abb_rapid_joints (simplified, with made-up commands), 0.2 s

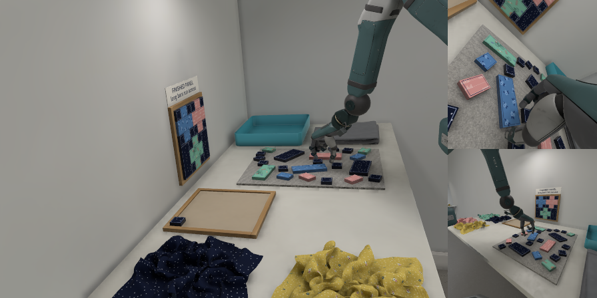R joints 54 38 128 -27 -11, 353 -390 57, -5 -13 -99, 70 -71 6, 27, tips 15 18 124, 15 76 125, 6 43 74. Torso joints 664. Base. Camera 685 837 518, 0 -95 -30, -99 3 -10
MoveAbsJ [54.1,37.8,127.9,-26.8,-11.1], v10, fine, tool0;
g_MoveTo 26.8;
Set_thumb [15.1,17.8,124.5];
Set_index [15.2,75.9,125.3];
Set_middle [6.3,43.3,74.2];
Set_torso [663.7];
Set_base [0.0,0.0,0.0];

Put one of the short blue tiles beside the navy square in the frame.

MoveAbsJ [61.0,37.5,128.1,-25.8,-14.4], v300, fine, tool0;
g_MoveTo 27.1;
Set_thumb [15.2,18.2,124.5];
Set_index [15.2,75.8,125.3];
Set_middle [6.3,43.4,73.6];
